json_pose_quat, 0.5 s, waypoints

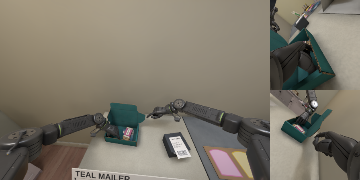R 553 -193 921, 9 24 -97, 33 91 26, 0, tips 27 66 79, 24 92 102, 5 34 54, -8 32 50, -19 32 46. L 496 100 815, -1 -2 -100, 22 97 -2, 31, tips 16 -11 104, 18 -73 107, 5 -37 62, -8 -34 55, -18 -33 50. Base. Camera 142 -10 1452, 83 -8 -55, -10 -100 0
{"right": {"position": [0.553, -0.193, 0.921], "rotation": [0.022, 0.169, 0.977, 0.129], "gripper": 0.000, "thumb": [0.027, 0.066, 0.079], "index": [0.024, 0.092, 0.102], "middle": [0.005, 0.034, 0.054], "ring": [-0.008, 0.032, 0.050], "little": [-0.019, 0.032, 0.046]}, "left": {"position": [0.496, 0.100, 0.815], "rotation": [0.002, -0.112, -0.994, 0.010], "gripper": 0.031, "thumb": [0.016, -0.011, 0.104], "index": [0.018, -0.073, 0.107], "middle": [0.005, -0.037, 0.062], "ring": [-0.008, -0.034, 0.055], "little": [-0.018, -0.033, 0.050]}, "base": [0.000, 0.000, 0.000]}

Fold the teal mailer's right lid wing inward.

{"right": {"position": [0.535, -0.156, 0.918], "rotation": [0.027, 0.203, 0.971, 0.124], "thumb": [0.027, 0.066, 0.080], "index": [0.025, 0.092, 0.102], "ring": [-0.008, 0.032, 0.049]}, "left": {"position": [0.495, 0.101, 0.807], "rotation": [0.003, -0.112, -0.994, 0.009], "thumb": [0.016, -0.011, 0.105], "index": [0.018, -0.072, 0.107], "middle": [0.005, -0.036, 0.062], "ring": [-0.008, -0.033, 0.055]}}
